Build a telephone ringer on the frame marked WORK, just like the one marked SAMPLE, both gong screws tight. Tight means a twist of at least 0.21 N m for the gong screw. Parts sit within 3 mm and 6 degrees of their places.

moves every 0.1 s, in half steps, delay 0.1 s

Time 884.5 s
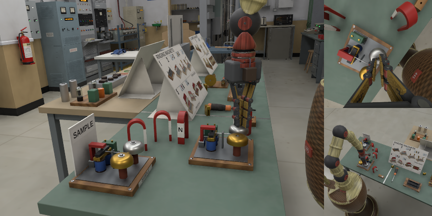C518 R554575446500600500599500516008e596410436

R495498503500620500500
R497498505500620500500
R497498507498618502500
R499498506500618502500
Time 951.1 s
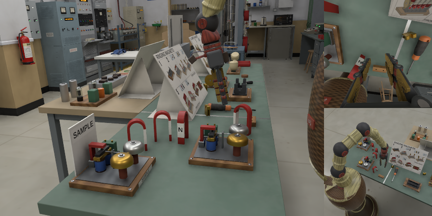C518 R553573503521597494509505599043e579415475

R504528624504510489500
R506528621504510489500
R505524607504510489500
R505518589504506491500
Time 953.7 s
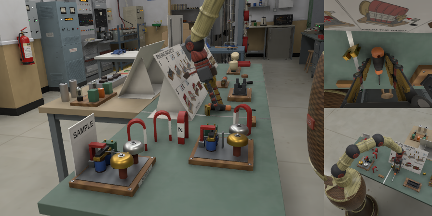C518 R554593543533594493521500598043e575445499

hold
hold
R502498498500500500460
R502496498500500500460
R502496498500500500460
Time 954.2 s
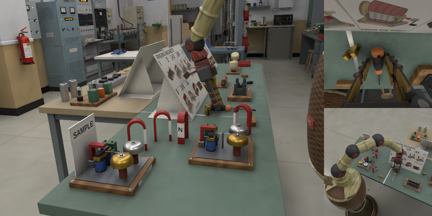C518 R554593543533594493521500598043e575445499

hold
hold
R502496498500500500462
hold
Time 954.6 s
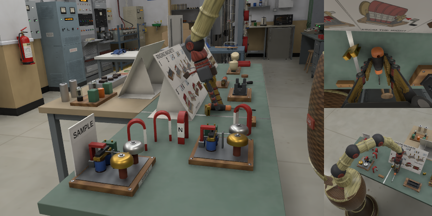C518 R554593543533594493521500598033e575445499

hold
hold
hold
hold
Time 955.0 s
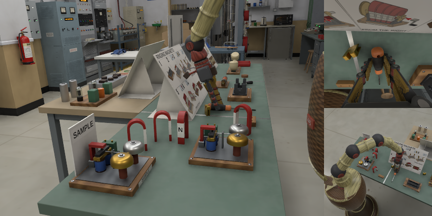C518 R554593543533594493521500598032e575445499

hold
R502486498
R502472498498498500500
R502448498494486499500
R504426497485472495500
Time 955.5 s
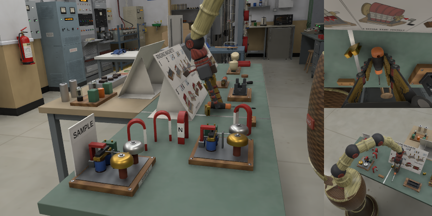C518 R554591543533594493521500598032e576443499

R504398497474456491500
R502378498463442489500
R501364496455434491500
R503358495451432491500
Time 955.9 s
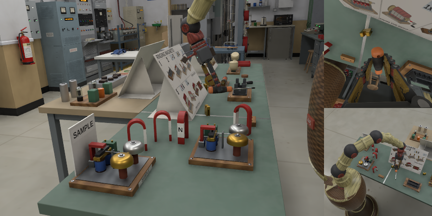C518 R554570543541590488488519597032e577434497

R504358487449434492500
R503362475446434494500
R499378445444436495500
R499402411442438495500
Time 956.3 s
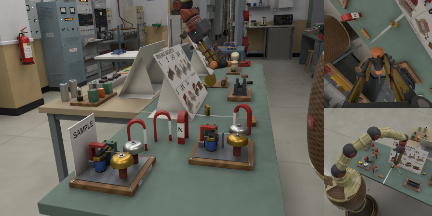C518 R555543540551583479449550570032e578424493

R497438380440440498500
R497468364437440500500
R498488358435444501500
R499494360433446503500
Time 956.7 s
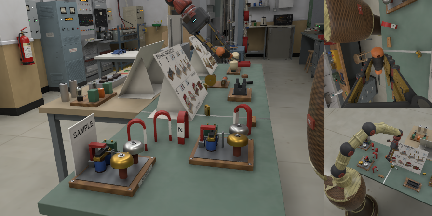C518 R554532517562573471429568519032e575417484

R496496358432450505500
R496496358430452508500
R498496356428454508500
R498496358427458511500
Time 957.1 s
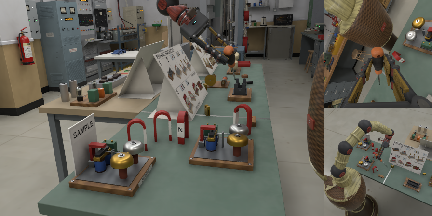C518 R553532490571561464429560463032e569416475

R496496358427460512500
R497498362427464512500
R497498374433470511500
R499500392441476510500
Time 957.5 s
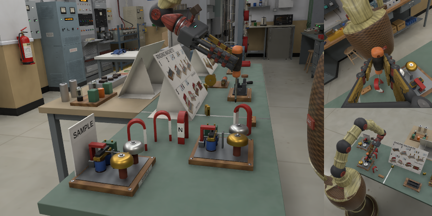C518 R552532463577547458442526423032e562418464

R500504427459484508500
R501510455474492505500
R502508481486498503500
R503502493
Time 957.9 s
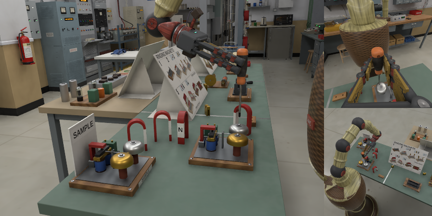C518 R551533449580540455450502413032e557421458

R502498500
hold
hold
hold
hold
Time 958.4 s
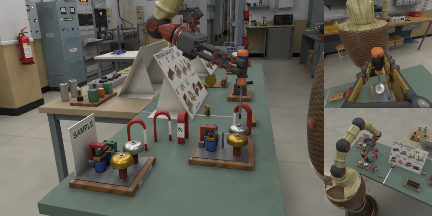C518 R551533449580540454450501414032e556422458

R502498502
hold
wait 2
R502504500500498500500
R500512500500496500500
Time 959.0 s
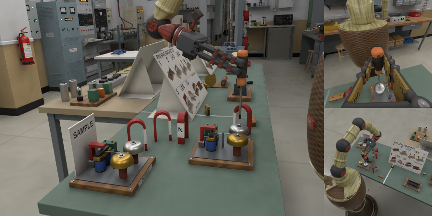C518 R551534449580540454450501414032e556422458

R500514500500496500500
R500512500500496500500
R502508502
R504506501
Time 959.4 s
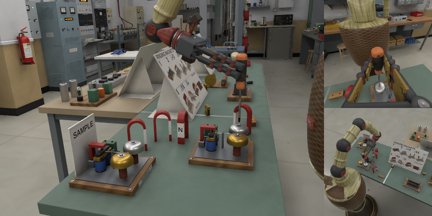C518 R550536449581539456452501412032e555425458

R502504500
R502504500
R502504500
R502504500
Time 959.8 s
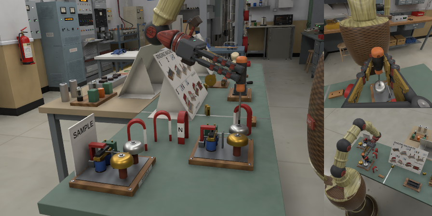C518 R551538449581539457452501412032e554426458

hold
hold
R504502499
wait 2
R504502501500508502500
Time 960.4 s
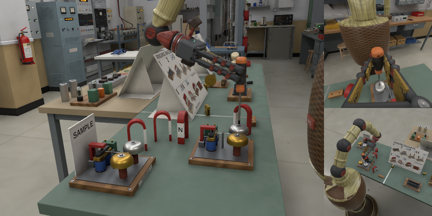C518 R550538449581539456452501412032e554427458

R504502501500518500500
R507502503500530500500
R507502505500536502500
R507502505500540502500
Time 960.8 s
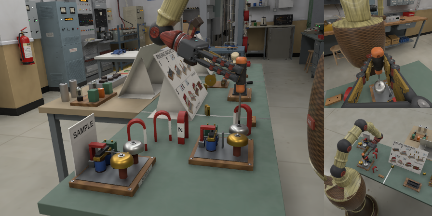C518 R551538450574539446441501419032e556426462

R507502503500540500500
R507502503502540500500
R506502501502542500500
R506502501502542500500
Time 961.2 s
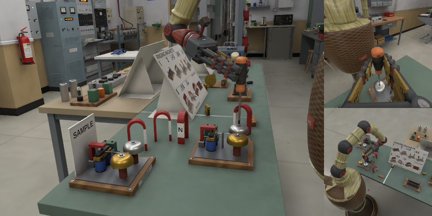C518 R552538451557539428422500438032e562424470

R506502501504542499500
R506502501504542499500
R506502501502542500500
R506502501502542498500
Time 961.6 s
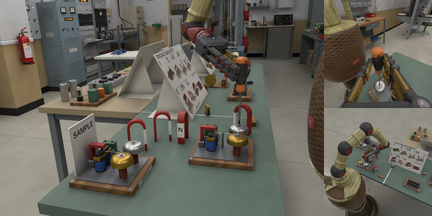C518 R552538451536539415408500461032e570421477

R506502499502542498500
R506502499504536497500
R505502497504530497500
R504502497502518498500
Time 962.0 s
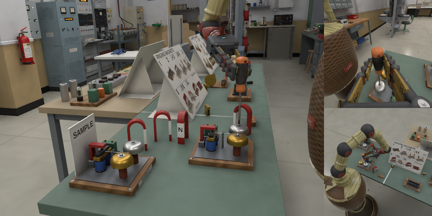C518 R553538452515539409401500484032e578418482

hold
R502502498502506498500
hold
hold
